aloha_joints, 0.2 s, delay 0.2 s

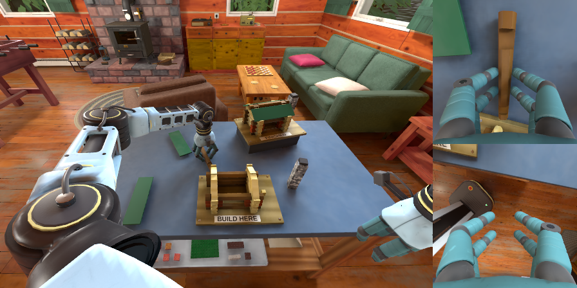R joints 86 40 -75 111 -89 103 -70, 425 -118 191, 0 0 -100, 78 -62 0, 31, tips 19 -24 131, 19 24 131, -19 24 131, -19 -24 131. L joints 73 66 -88 77 -94 76 -14, 500 440 17, 0 0 -100, 90 -44 0, 20, tips 18 18 131, 19 -18 131, -19 -18 131, -19 17 131. Torso joints 666. Base. Head 40 42. Camera 118 55 573, 57 48 -67, 64 -77 0
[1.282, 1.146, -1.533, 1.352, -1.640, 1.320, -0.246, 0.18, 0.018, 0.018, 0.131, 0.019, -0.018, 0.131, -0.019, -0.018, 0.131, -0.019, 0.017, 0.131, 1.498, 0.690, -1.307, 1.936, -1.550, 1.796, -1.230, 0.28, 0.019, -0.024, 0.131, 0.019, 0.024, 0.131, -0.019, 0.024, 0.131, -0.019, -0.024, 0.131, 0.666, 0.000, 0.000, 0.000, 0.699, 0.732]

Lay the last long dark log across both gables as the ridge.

[1.358, 1.192, -1.491, 1.448, -1.635, 1.439, -0.159, 0.02, 0.018, 0.008, 0.127, 0.019, -0.002, 0.124, -0.019, -0.002, 0.124, -0.019, 0.000, 0.124, 1.498, 0.690, -1.307, 1.937, -1.550, 1.796, -1.230, 0.28, 0.019, -0.024, 0.131, 0.019, 0.023, 0.131, -0.019, 0.024, 0.131, -0.019, -0.024, 0.131, 0.666, 0.000, 0.000, 0.000, 0.696, 0.732]
